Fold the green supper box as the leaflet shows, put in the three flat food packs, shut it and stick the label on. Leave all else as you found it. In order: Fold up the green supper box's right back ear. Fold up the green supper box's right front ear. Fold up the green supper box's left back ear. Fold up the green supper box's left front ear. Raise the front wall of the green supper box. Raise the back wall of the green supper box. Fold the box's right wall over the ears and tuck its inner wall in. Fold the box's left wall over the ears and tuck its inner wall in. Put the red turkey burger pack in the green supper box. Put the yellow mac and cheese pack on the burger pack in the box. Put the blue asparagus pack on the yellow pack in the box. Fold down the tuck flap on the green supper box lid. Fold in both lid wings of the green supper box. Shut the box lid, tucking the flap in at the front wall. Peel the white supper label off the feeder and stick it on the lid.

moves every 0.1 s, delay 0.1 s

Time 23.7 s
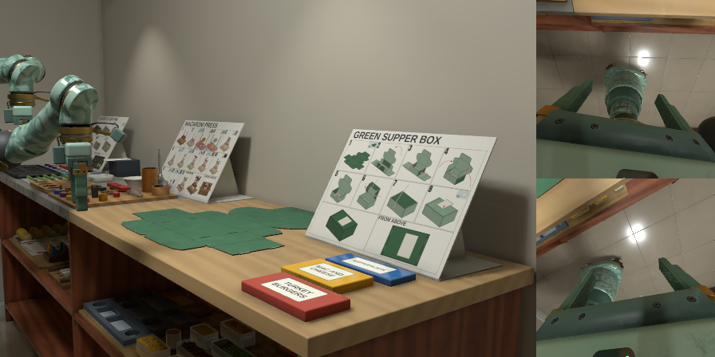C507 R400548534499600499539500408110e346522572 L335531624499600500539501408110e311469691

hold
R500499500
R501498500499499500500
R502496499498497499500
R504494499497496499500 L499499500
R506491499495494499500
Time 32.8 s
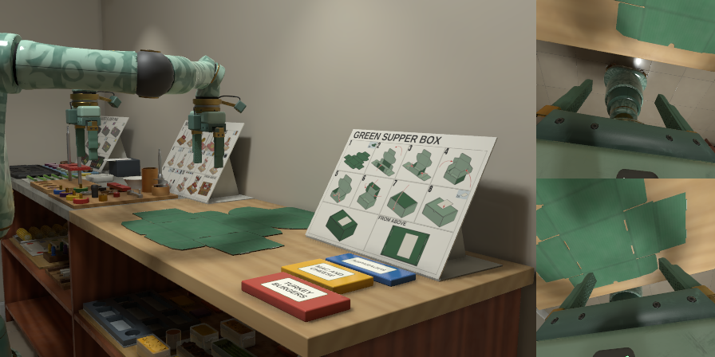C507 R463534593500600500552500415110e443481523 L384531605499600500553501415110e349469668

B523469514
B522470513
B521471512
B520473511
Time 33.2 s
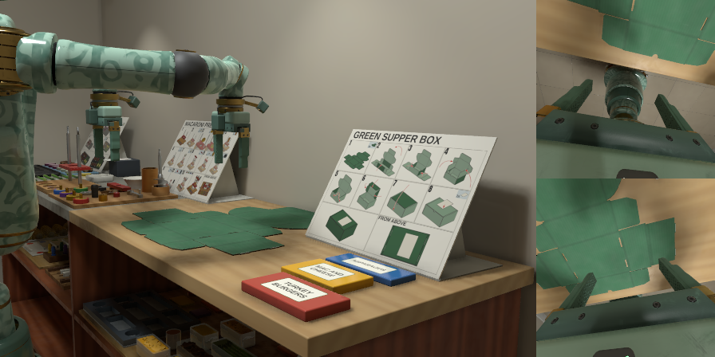C507 R477534592500600500556500417110e459481522 L397531602499600500556501417110e360469663

B518475511
B516478510
B514481508
B513483507
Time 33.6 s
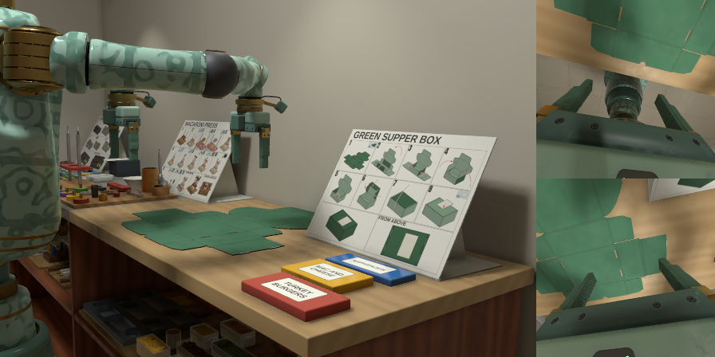C507 R487534592500600500558500419110e473481521 L407531600499600500559501419110e369469660

B511486506
B508489505
B505492503
B503495502
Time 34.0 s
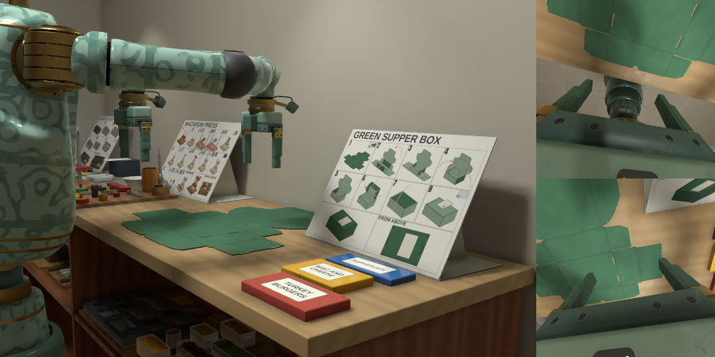C507 R494534593500600500560500420110e480481521 L414531598499600500561501420110e374469658

hold
hold
hold
hold
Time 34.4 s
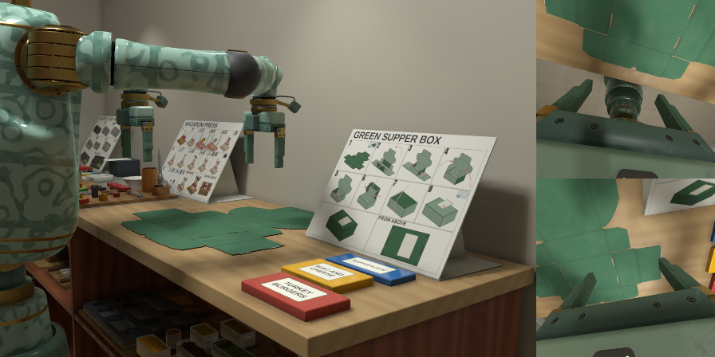C507 R495534593500600500560500420110e482481521 L415531598499600500561501421110e375469657

hold
R501509490500501500460 L506501507500511500500
R502517483500502500460 L513503515500524500500
R502513486500502500460 L520506522500535500500
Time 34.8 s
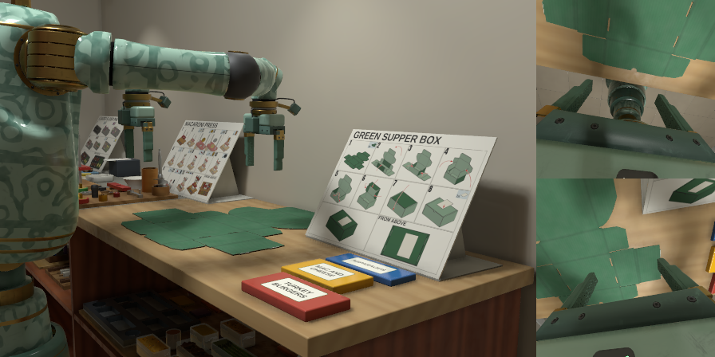C507 R495536590500600500560500420090e482482520 L417531600499600500551500414110e375470658

R500504495500501500460 L524507526501542500500
R499499500500500500460 L525507529501545499500e499527500
R499499500500500500464 L526507529500546499500e499529499
L526507528500545499500e501526497
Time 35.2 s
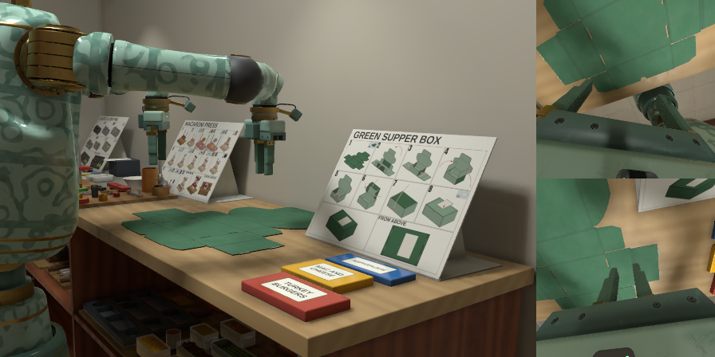C507 R496539588500600500559500419011e483484516 L428534611499600500491500400110e374480658

L525507527501544499500e503523495
L522506525501540499500e505520494
L519505521501534499500e505515494
L514504516501526499500e505512494
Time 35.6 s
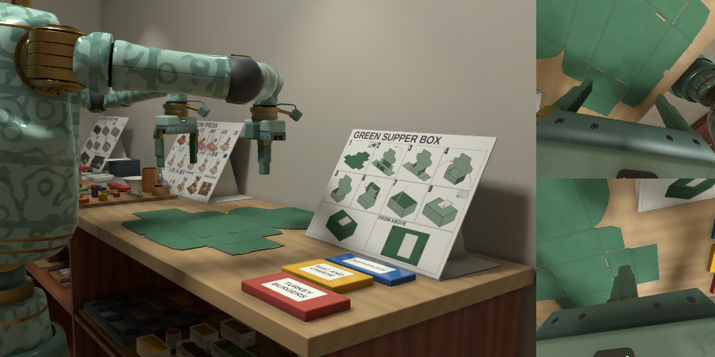C507 R496539588500600500558500419000e483484516 L438537622499600499435499424110e375490657

L510502510501518499500
L505501505501510499500
hold
L500499500
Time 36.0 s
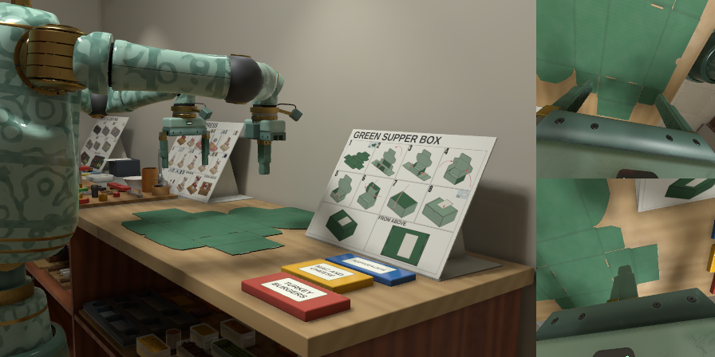C507 R496539588500600500558500419000e483484516 L442539626500600500419500442110e376494655

hold
hold
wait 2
L499499499
hold
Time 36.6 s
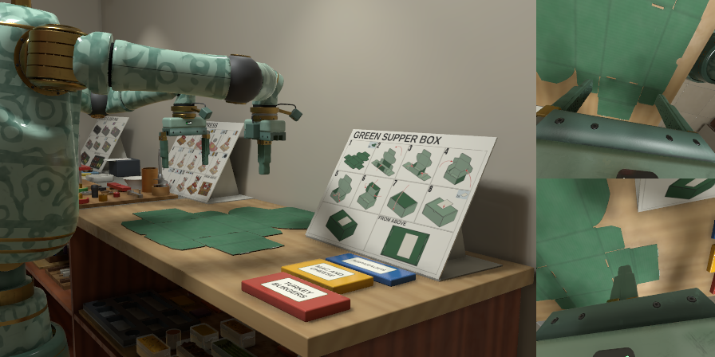C507 R496539588500600500558500419000e483484516 L442538626500600500419501442110e376494655

hold
hold
R500502500 L500502500e501497502
R500510500499500500500e502507502 L500509500500500501500e502494505
R500519500e505513501 L500518500e503497508
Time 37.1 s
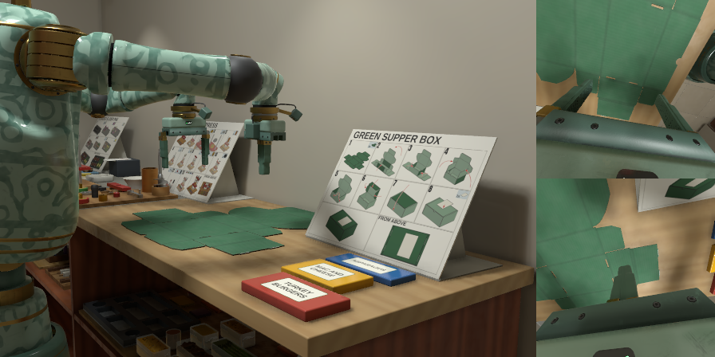C507 R496539588500600500558500419000e483485516 L442538626501600500419501441110e376493655

R500524500e507518500 L501523500e503503509
R500525500e507520499 L500524500e503508509
R500521500e507517499 L500521499e503507508
R499515499e508514498 L499515499e503505508
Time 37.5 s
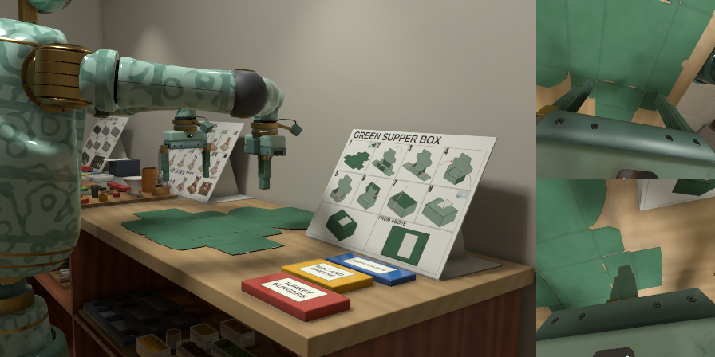C507 R496548588500600499558500419000e486492516 L442547626499600500419500441110e378494658

Re506506498 L499506500e501499506
Le501495502
R499497500 L499498499500500499500
hold
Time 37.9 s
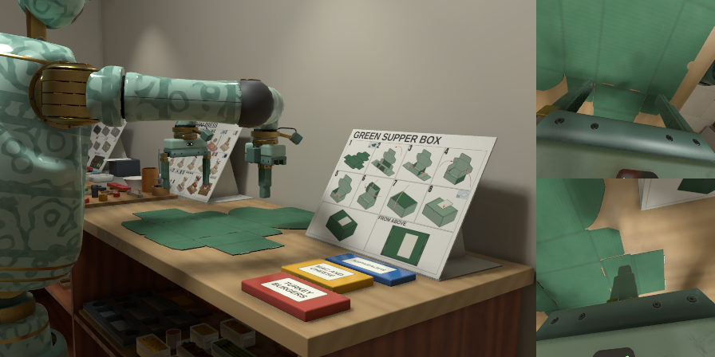C507 R496553588500600500558500419000e488495516 L442552626500600500419500441110e379495661

hold
R507515500 L504515498
R514530500501500500500 L508531497
R517541501 L509542497500501501500
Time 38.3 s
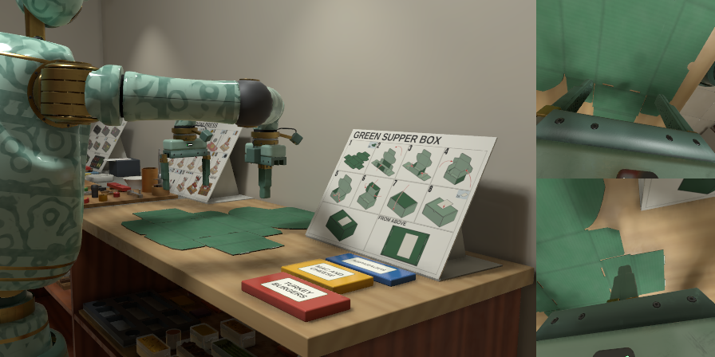C507 R497555588500600499559500419000e488496516 L443555626500600500419500441110e379496660

R516544502 L508544497
R510539502 L504539498
R504530502 L501531499
R501520501 L500522499
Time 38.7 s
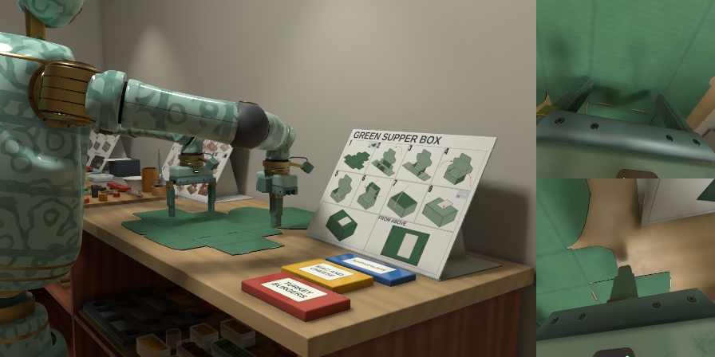C507 R503573589499600500559500419000e486507519 L446573625499600500418499442110e382508656

R500512500 L500516499
R499505500 L500509500
hold
hold
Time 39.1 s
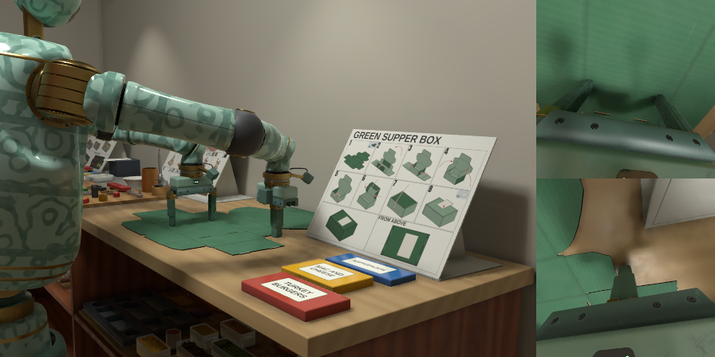C507 R504578589500600501559500419000e485510520 L446578625499600500418499442110e382511655

R497504505
R495504508
R494503509
R496502507502500502500 L500509499
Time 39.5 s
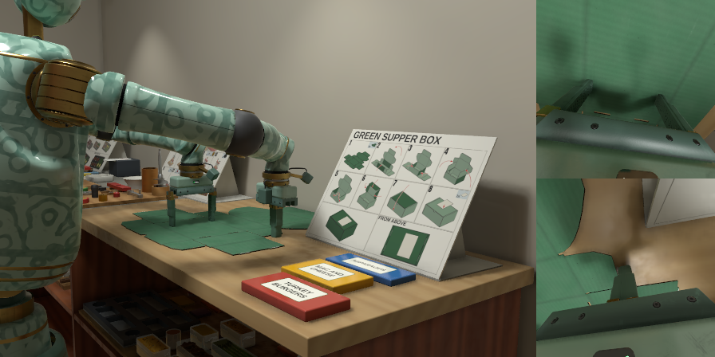C507 R503578589501600500559499419000e484510521 L446578625499600500418499442110e382511655

R497499506506501504500
R498496504510500508500
R497492505516500512500
R496489505519500514500
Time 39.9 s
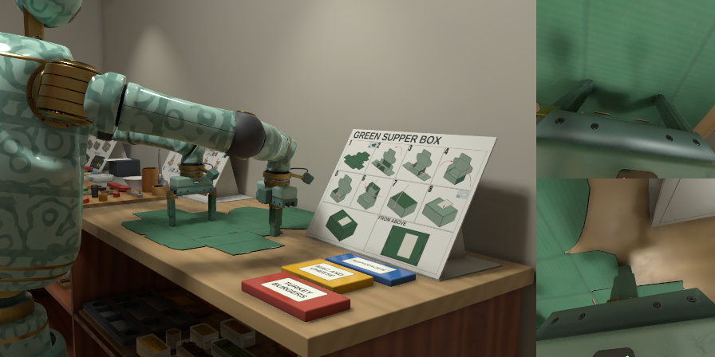C507 R502578591495600507558508419000e485511519 L446578625499600500418499442110e382511655

R495486507521500515500
R493484510522500516500
R490480514519500514500
R486479519515500511500
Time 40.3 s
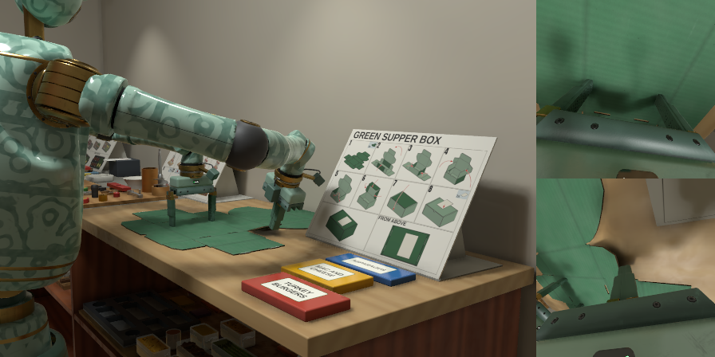C507 R501572592475590535552543426000e486515507 L446578625499600500419499442110e382511655

R481482526510499507500
R476488532505499504500
R474494536499500500500
R474503537494500496500e494492536
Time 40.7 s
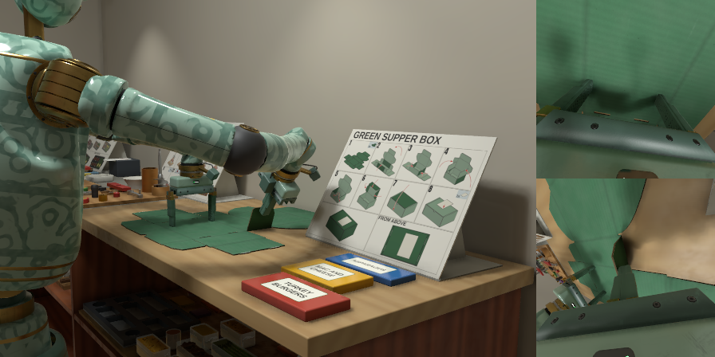C507 R494565602466581548547559435000e485517509 L446578625499600500419499442110e382511655

R477515532492500494500
R482522525492500494500
R489523515493500495500
R495518508495500496500
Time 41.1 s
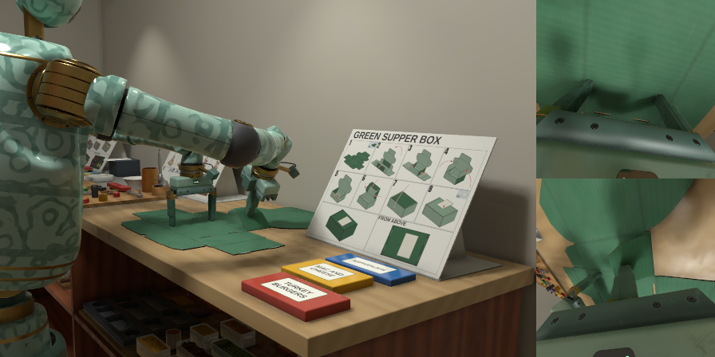C507 R484570616472587539551548429000e482515524 L446578625499600500419499442110e382511655

R499512503
R501504499498500499500
R504491493497500498500
R506480485496500497500
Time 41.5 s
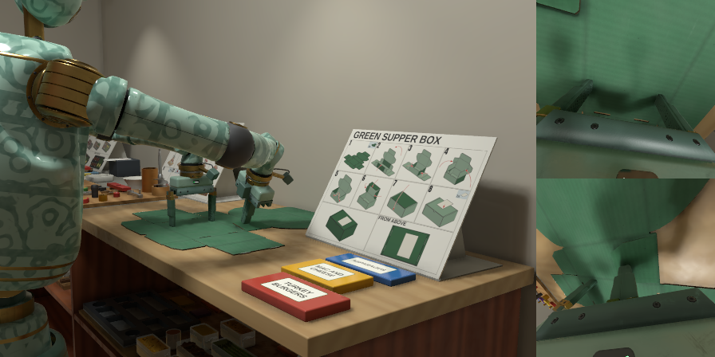C507 R483575618475591534553542427000e479516529 L446578625499600500419499442110e382511655

R503474472494500496500
R497473462492500495500
R490478455492500495500
R485487452491500495500
